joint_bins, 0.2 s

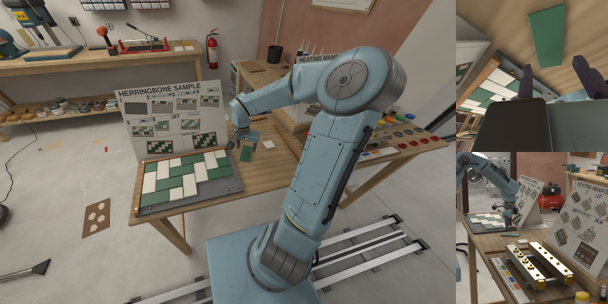R joints 47 25 59 118 -44 61 41, 468 -7 55, 0 0 -100, -51 -86 0, 59. Torso joints 407. Base. Head -15 47. Camera 17 164 534, 66 -17 -73, -25 -97 0

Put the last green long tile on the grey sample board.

126 133 123 128 124 124 127 208 128 128 128 128 128 128
